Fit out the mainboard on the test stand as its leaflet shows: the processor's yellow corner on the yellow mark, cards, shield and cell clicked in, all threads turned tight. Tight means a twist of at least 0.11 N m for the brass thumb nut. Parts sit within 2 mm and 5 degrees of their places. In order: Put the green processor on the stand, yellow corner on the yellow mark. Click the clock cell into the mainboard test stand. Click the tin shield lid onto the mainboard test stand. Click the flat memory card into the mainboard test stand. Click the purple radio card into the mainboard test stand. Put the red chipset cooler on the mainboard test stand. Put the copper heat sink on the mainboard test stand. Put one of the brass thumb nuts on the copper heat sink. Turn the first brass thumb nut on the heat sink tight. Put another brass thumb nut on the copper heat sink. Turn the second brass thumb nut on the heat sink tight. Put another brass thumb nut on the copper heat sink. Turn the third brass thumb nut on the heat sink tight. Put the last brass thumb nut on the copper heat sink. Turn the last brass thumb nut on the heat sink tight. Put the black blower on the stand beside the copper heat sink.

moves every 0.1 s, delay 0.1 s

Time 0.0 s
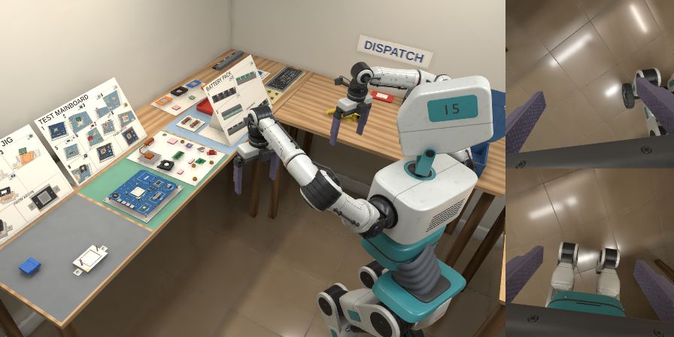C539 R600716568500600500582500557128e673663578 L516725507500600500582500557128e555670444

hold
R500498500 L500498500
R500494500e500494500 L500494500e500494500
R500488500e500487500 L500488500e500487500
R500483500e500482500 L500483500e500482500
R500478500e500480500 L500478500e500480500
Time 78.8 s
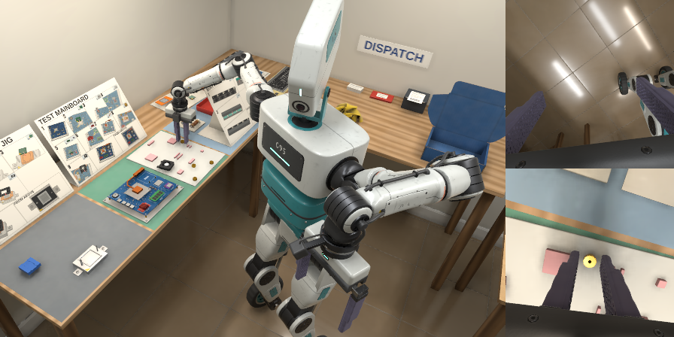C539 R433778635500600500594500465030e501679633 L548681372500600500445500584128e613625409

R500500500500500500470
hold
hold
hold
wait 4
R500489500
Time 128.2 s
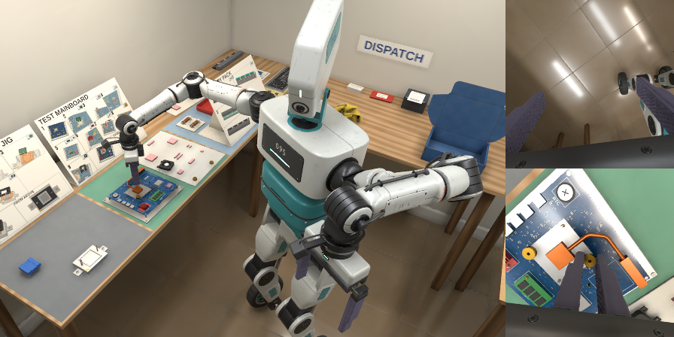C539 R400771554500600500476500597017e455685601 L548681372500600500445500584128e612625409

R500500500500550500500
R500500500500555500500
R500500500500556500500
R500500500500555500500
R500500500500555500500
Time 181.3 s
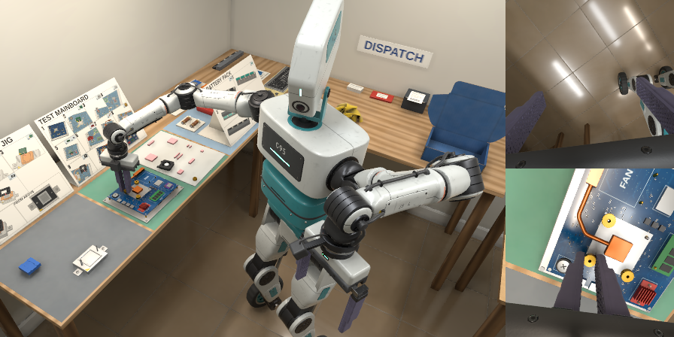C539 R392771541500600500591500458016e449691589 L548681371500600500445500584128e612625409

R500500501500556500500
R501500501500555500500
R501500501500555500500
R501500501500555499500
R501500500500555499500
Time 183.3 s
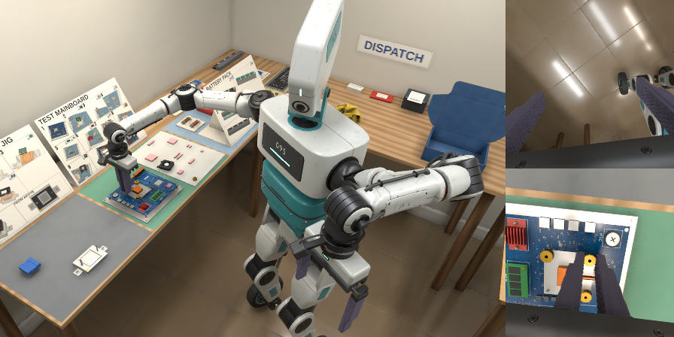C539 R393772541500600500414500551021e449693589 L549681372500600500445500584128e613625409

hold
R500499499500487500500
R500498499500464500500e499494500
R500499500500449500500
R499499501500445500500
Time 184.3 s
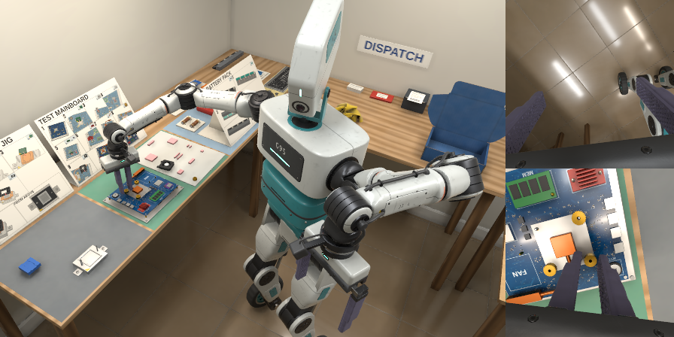C539 R393771541500600500437500422023e449692589 L548681372500600500445500584128e612625409

R500500500500444500500
R500500499500444500500
R500500499500444500500
R500500500500444500500
R500500500500444500500
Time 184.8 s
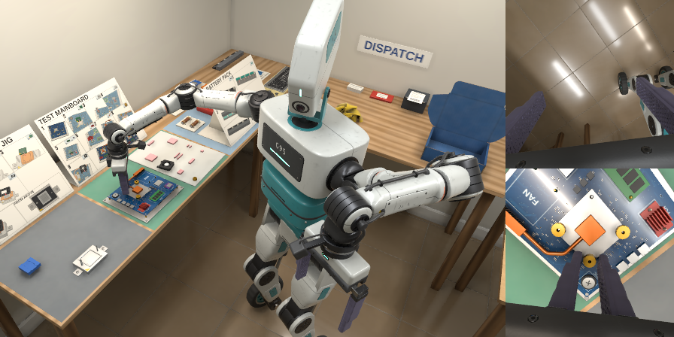C539 R393771541500600500539500408023e449692589 L548681372500600500445500584128e612625409

R500500500500445500500e500496501
R500500500500445500500
R500500501500444499500
R500500501500444499500
R500500500500444500500
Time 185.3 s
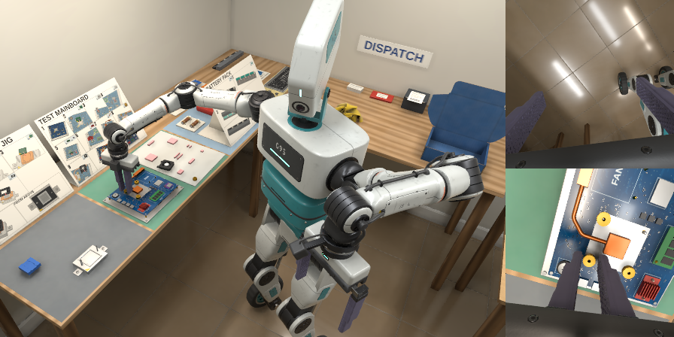C539 R393771541500600500598500479023e449691589 L548681372500600500445500584128e612625409

R500500500500444500500
R500500500500444500500
R500500500500444500500
R500500500500457500500
R500500500500480500500
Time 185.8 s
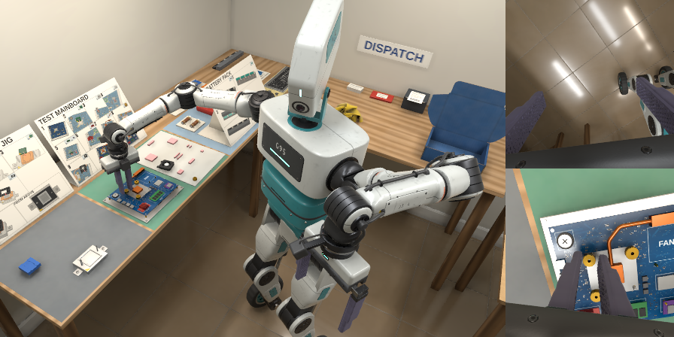C539 R393771541500600500565500576023e449691589 L548681372500600500445500584128e612625409

hold
hold
hold
R500500500500500500477
hold
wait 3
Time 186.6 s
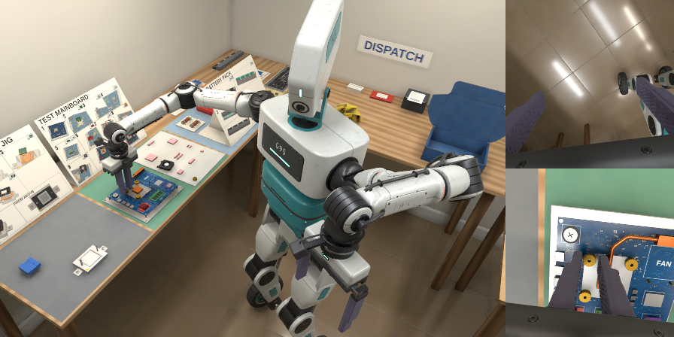C539 R393771541500600500551500586018e449691589 L548681372500600500445500584128e612625409

hold
R500500501500504500500
R500500501500523499500
R500500501500544499500e499498498
R500500501501553500500
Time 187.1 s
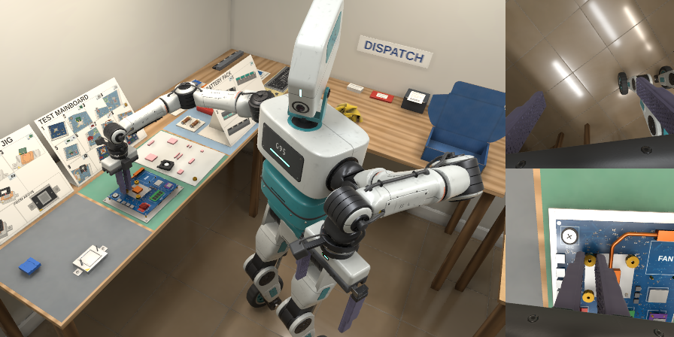C539 R392771541500600499570500571016e449691589 L548681371500600500445500584128e613625409

R500500501501555500500
R500500501501555500500
R500500501500554500500
R500500501500554500500
R500500501501555500500
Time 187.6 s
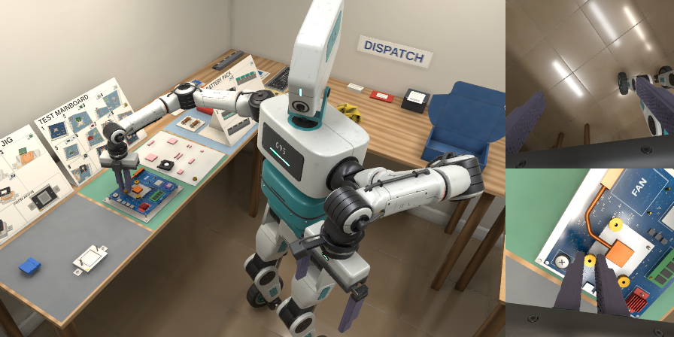C539 R392771541500600500599500485016e449691589 L548681372500600500445500584128e613625409

R500500501501555500500
R501500501500555500500e500498502
R501500501500555500500
R501500501501555500500
R501500501501554500500
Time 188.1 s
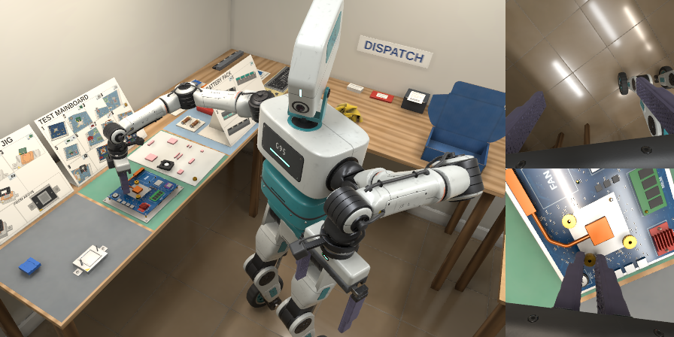C539 R392771541500600500526500404016e449691589 L548681371500600500445500584128e612625409

R501500500500554500500
R501500500500555500500
R501500500500555499500
R501500500500555499500
R501501500500555500500e499498499
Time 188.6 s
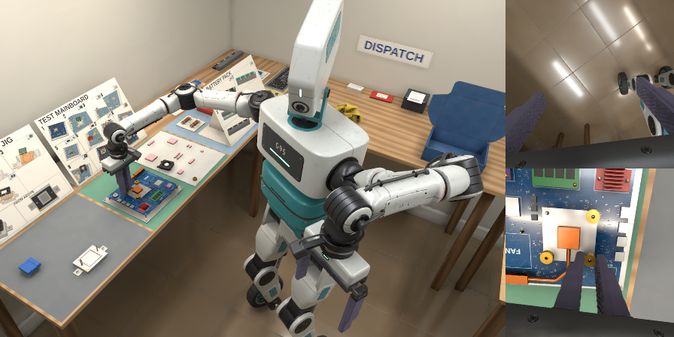C539 R392771541500600500438500422016e449692589 L548681372500600500445500584128e612625409

R501501500500555500500
R500501500500552500500
R500500501501532499500
R501500501500511499500
R500500500500502500500
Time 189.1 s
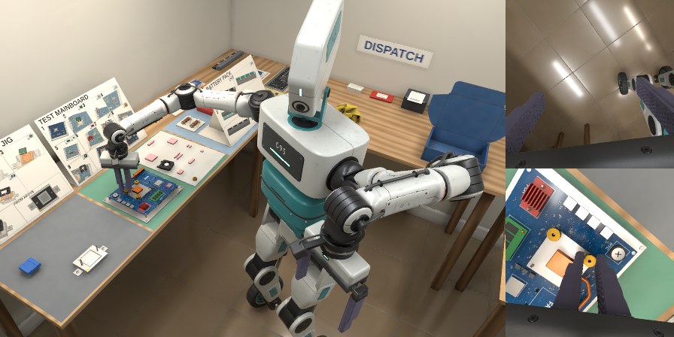C539 R392772541500600500400500501017e449692589 L548681372500600500445500584128e613625409

hold
R500500500500500500510
R500500500500500500508
hold
hold
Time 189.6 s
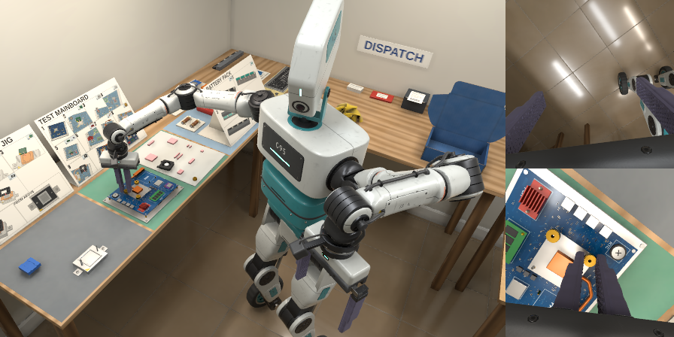C539 R392771541500600500400500502019e449692589 L548681372500600500445500584128e613625409

hold
hold
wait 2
R501494500500499500500
R505489502500495500505
R517488509500484500500
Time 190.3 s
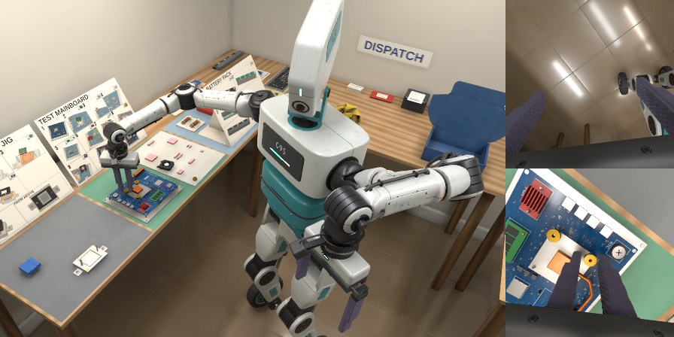C539 R393770541500600500400500500025e449691590 L548681372500600500445500584128e613625409

R530491517500473500500
R537495521500465500500
R540499522500462499500
R542500522500461499500
R542500522500461499500
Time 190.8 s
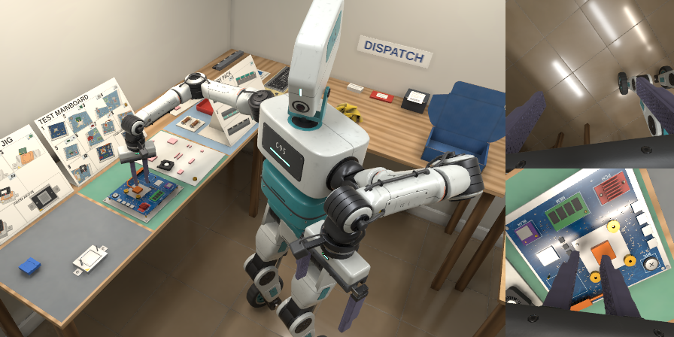C539 R411767550499600500417500445030e461686608 L548681372500600500445500584128e613625409

R542501523500461499500
R542501523500461499500
R543500523500461498500
R542500522500461498500
R542501522500462499500
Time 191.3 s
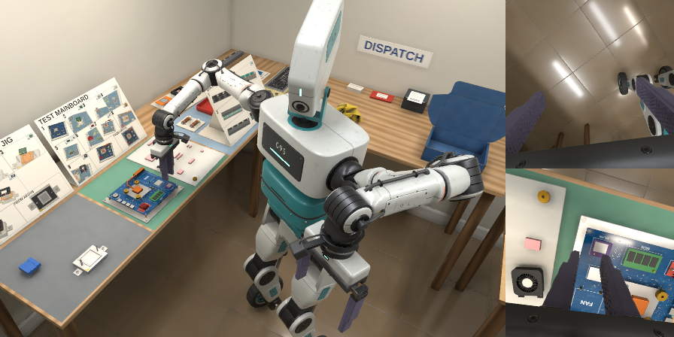C539 R435766561499600500477500403030e477679623 L548681372500600500445500584128e613625409

R541502522500462499500e533486521
R536507519500466499500
R529514515500473499500
R517516509500484499500
R506513503
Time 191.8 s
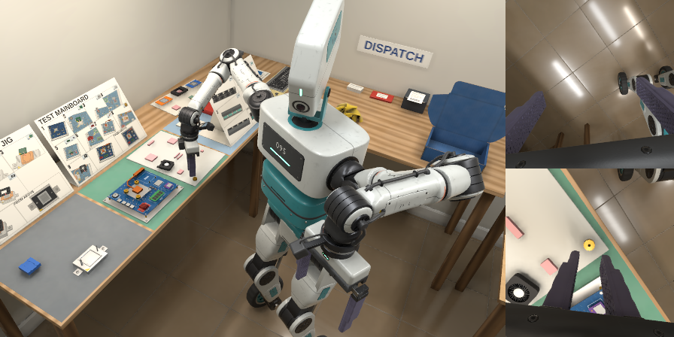C539 R455771571500600500537500407030e490673629 L549681372500600500445500584128e613625409

R500508501500499500500
hold
hold
hold
R500506500
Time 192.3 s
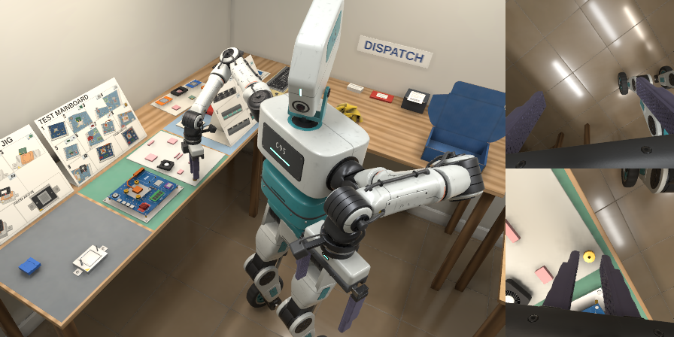C539 R455774571500600500540500408030e489673629 L548681372500600500445500584128e613625409

R499511500
R499511500
R500509500
hold
hold
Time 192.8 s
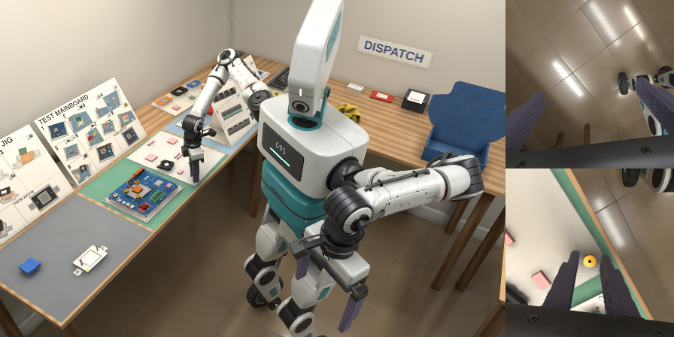C539 R455778571500600500540500408030e487674628 L548681372500600500445500584128e613625409

R500500500
R500500500500500500470
hold
hold
hold
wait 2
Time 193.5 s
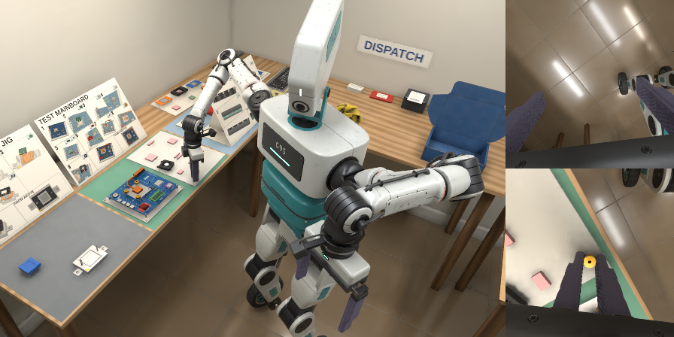C539 R455778571500600500540500408017e487674628 L548681372500600500445500584128e613625409

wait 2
R500490500
R499479499500499500500
R496471497500490500500
R491470494500479500500
R487481492500470500500
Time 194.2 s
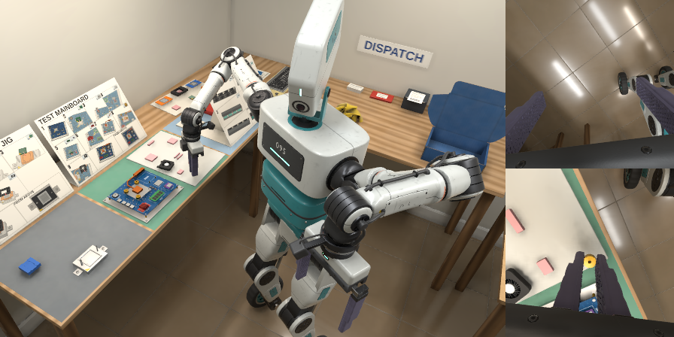C539 R453767570499600500554500416017e490672630 L549681372500600500445500584128e613625409

R484494490500463499500
R482500489500461500500
R482501489500460501500
R483500489500460501500
R483500489500460500500
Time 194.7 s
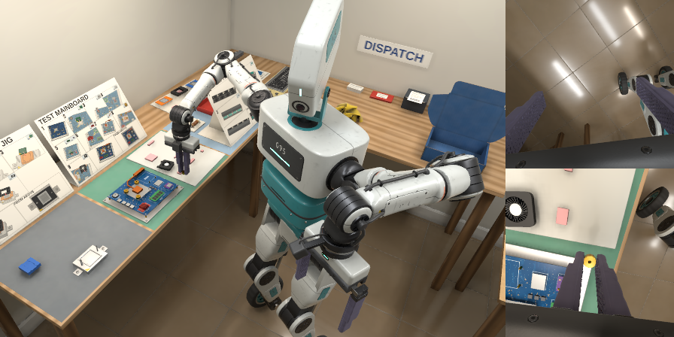C539 R443765564500600500597500474017e481676626 L548681372500600500445500584128e613625409

R483500489500460500500
R482500489500460501500
R482500489500460501500
R483500489500460500500
R483500489500460500500
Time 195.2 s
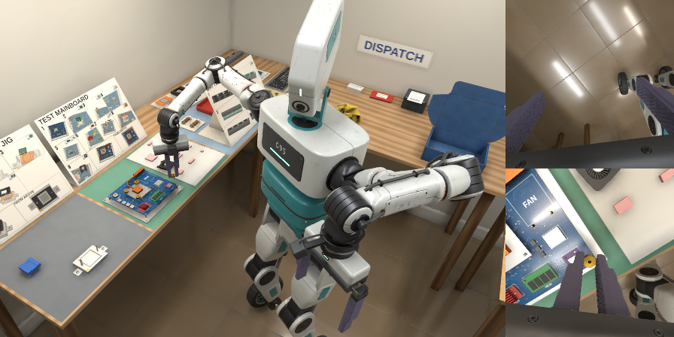C539 R433766559500600499587500548017e473681620 L548681372500600500445500584128e613625409

R482500489500460501500
R482500490501460501500
R483500489501460501500
R483500489500460501500e488504489
R483500489500460500500e488501488
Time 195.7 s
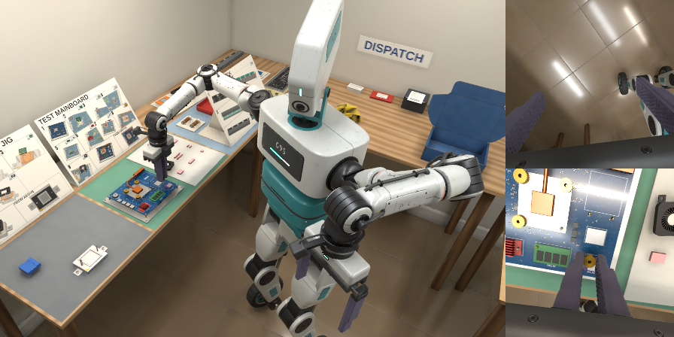C539 R424766553499600500529500596017e466685614 L548681372500600500445500584128e613625409

R482499489500460500500e488504486
R482500489500460501500
R483501490500460501500
R484502490500462501500
R490507493500475501500
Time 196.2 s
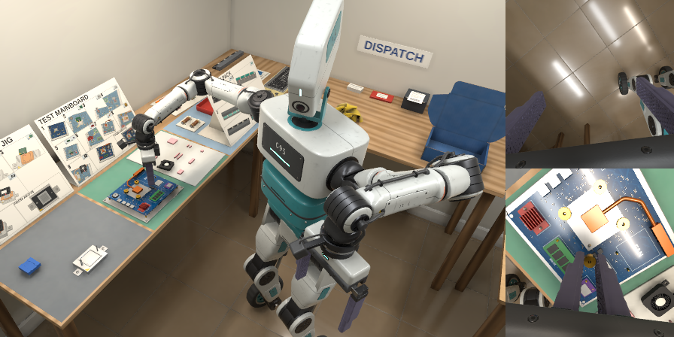C539 R414766547499600499456500590017e459687607 L548681372500600500445500584128e613625409

R496511497500490501500
R499508500500497500500
R500503500
hold
hold
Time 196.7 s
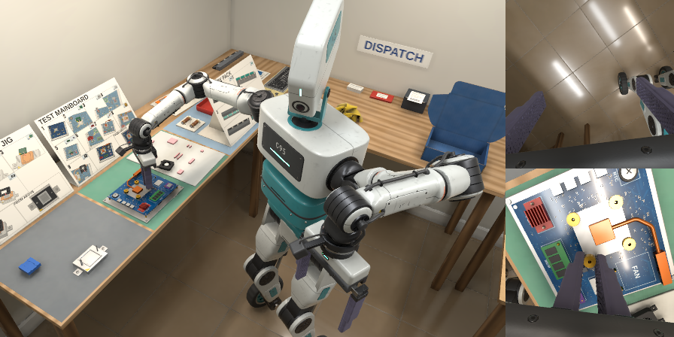C539 R413769547499600500447500585017e458688606 L548681372500600500445500584128e613625409

R500501500500501500500
R500503500500502501500
R500504500
R500503501
R500503501
R500503500
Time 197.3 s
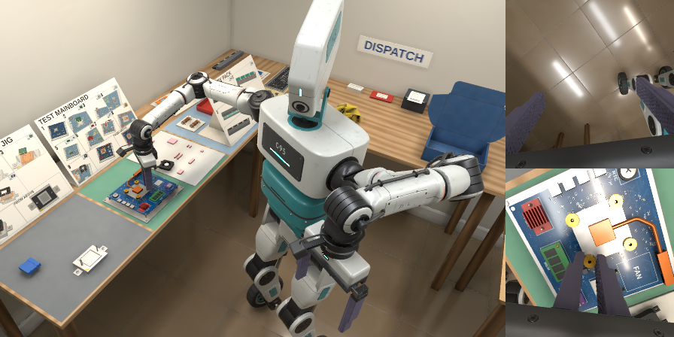C539 R413771547498600500449500586017e459689606 L548681372500600500445500584128e613625409

R500502500
hold
hold
R500501500500524499500
R500501500500548498500
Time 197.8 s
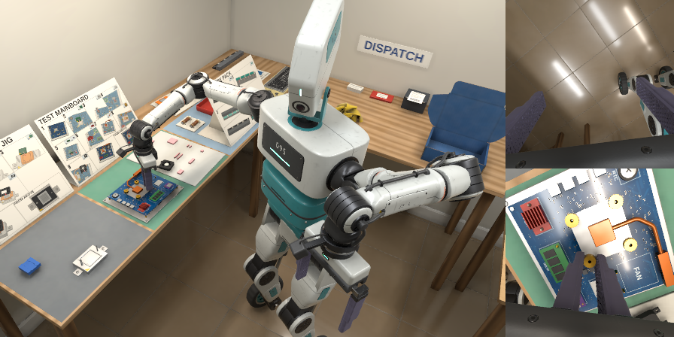C539 R413771547499600500462500592017e458689605 L549681372500600500445500584128e613625409

R500501500500555498500
R500501501500555499500
R500501501500556500500e499498499
R500501501500556500500
R500501501500556500500
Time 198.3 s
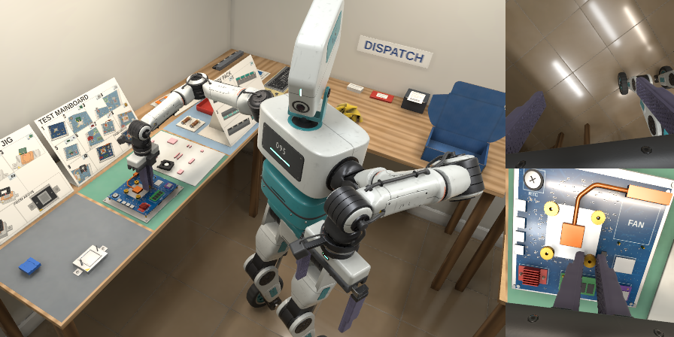C539 R413771547500600500562500578017e458689605 L549681372500600500445500584128e613625409

R500501501501556500500
R500501501501556500500
R500501500500556500500
R500501500500556500500
R500501501500556500500
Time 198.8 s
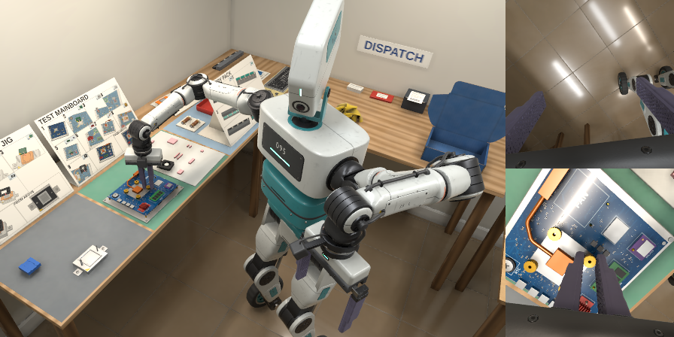C539 R413771547500600500599500483017e458690605 L549681372500600500445500584128e613625409

R500501500500556500500
R501501500501556500500e499498499
R501501500501556500500
R500501500500556500500
R501501500500556500500
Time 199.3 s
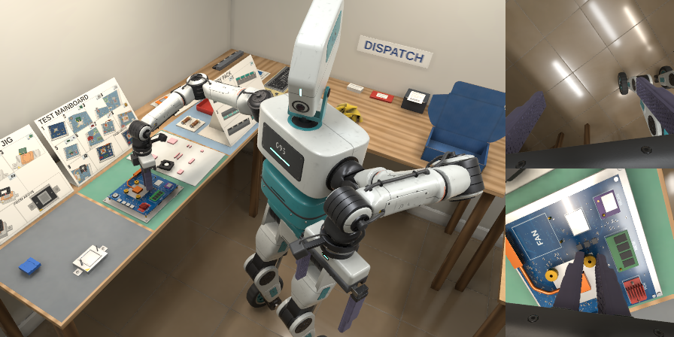C539 R413771547500600500532500405017e458690605 L548681372500600500445500584128e613625409

R500501500500556500500
R500501500500556500500
R500500500500556500500
R500500500500556500500
R500500500500556500500e498498498
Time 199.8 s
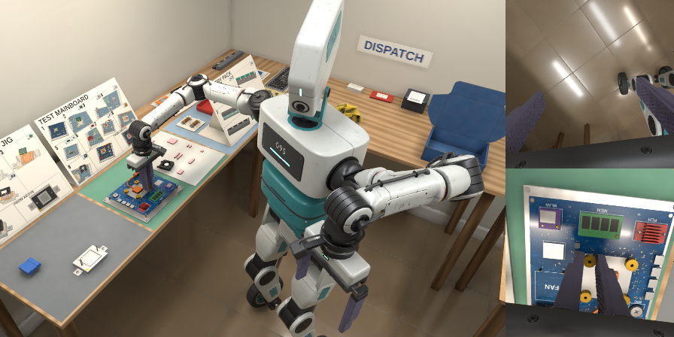C539 R413771547500600500432500427017e459691605 L548681372500600500445500584128e613625409

R500500500500556500500
R500500500500556500500
R500500500500556500500
R500500500500552500510
R500500500500532500506
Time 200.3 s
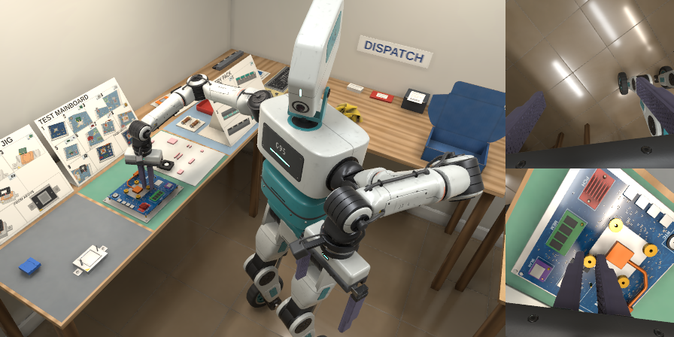C539 R413771547500600500403500522017e458691605 L548681372500600500445500584128e612625409

R500500500500511500500
hold
R500500500500496500500
R500500500500476500500
R500500500500456500500
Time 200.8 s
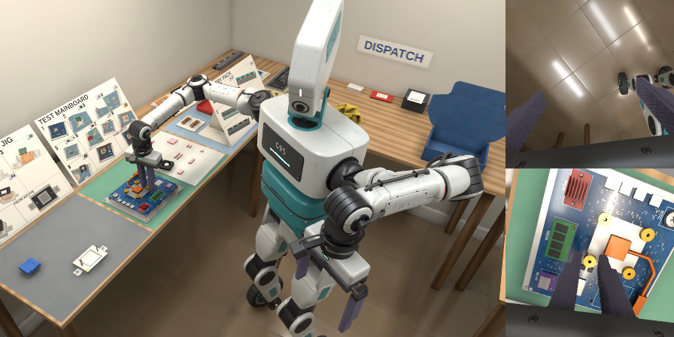C539 R413771547500600500401500517023e458691605 L548681372500600500445500584128e612625409

R500499500500447500500
R500500500500445500500
R500500500500445500500
R500500500500445500500e500496501
R500500500500444500500
